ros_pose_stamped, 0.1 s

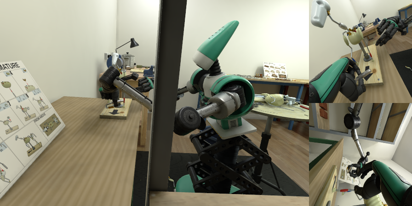R 543 41 964, 84 44 -32, -29 86 43, 28, tips 15 25 124, 24 68 125, 6 68 125, -10 40 66, -22 39 60. L 634 181 930, -10 -33 -94, -34 90 -28, 2, tips 18 -34 106, 19 -57 108, 7 -45 63, -10 -43 56, -22 -42 51. Base. Camera 511 1075 1190, -7 -96 -26, -100 5 7
right_pose: {position: {x: 0.5431, y: 0.0411, z: 0.9641}, orientation: {x: -0.008, y: 0.814, z: 0.267, w: 0.516}}
right_gripper: {position: 0.0276}
right_thumb: {thumb_x: 0.0150, thumb_y: 0.0254, thumb_z: 0.1240}
right_index: {index_x: 0.0237, index_y: 0.0682, index_z: 0.1253}
right_middle: {middle_x: 0.0061, middle_y: 0.0678, middle_z: 0.1251}
right_ring: {ring_x: -0.0098, ring_y: 0.0401, ring_z: 0.0661}
right_little: {little_x: -0.0217, little_y: 0.0387, little_z: 0.0599}
left_pose: {position: {x: 0.6338, y: 0.1808, z: 0.9302}, orientation: {x: 0.163, y: -0.971, z: 0.156, w: 0.078}}
left_gripper: {position: 0.0016}
left_thumb: {thumb_x: 0.0177, thumb_y: -0.0342, thumb_z: 0.1057}
left_index: {index_x: 0.0186, index_y: -0.0570, index_z: 0.1080}
left_middle: {middle_x: 0.0065, middle_y: -0.0447, middle_z: 0.0628}
left_ring: {ring_x: -0.0100, ring_y: -0.0425, ring_z: 0.0558}
left_little: {little_x: -0.0220, little_y: -0.0420, little_z: 0.0506}
base: {forward: 0.0000, left: 0.0000, turn_left: 0.000}

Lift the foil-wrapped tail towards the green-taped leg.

right_pose: {position: {x: 0.5492, y: 0.0836, z: 0.9614}, orientation: {x: -0.045, y: 0.801, z: 0.199, w: 0.562}}
right_thumb: {thumb_x: 0.0150, thumb_y: 0.0256, thumb_z: 0.1241}
right_index: {index_x: 0.0237, index_y: 0.0680, index_z: 0.1254}
right_middle: {middle_x: 0.0061, middle_y: 0.0679, middle_z: 0.1251}
right_ring: {ring_x: -0.0098, ring_y: 0.0401, ring_z: 0.0667}
right_little: {little_x: -0.0215, little_y: 0.0387, little_z: 0.0600}
left_pose: {position: {x: 0.6338, y: 0.1809, z: 0.9305}, orientation: {x: 0.163, y: -0.971, z: 0.156, w: 0.078}}
left_gripper: {position: 0.0000}
left_thumb: {thumb_x: 0.0176, thumb_y: -0.0397, thumb_z: 0.1033}
left_index: {index_x: 0.0204, index_y: -0.0481, index_z: 0.1030}
left_middle: {middle_x: 0.0065, middle_y: -0.0447, middle_z: 0.0627}
left_ring: {ring_x: -0.0101, ring_y: -0.0427, ring_z: 0.0556}
left_little: {little_x: -0.0215, little_y: -0.0416, little_z: 0.0509}
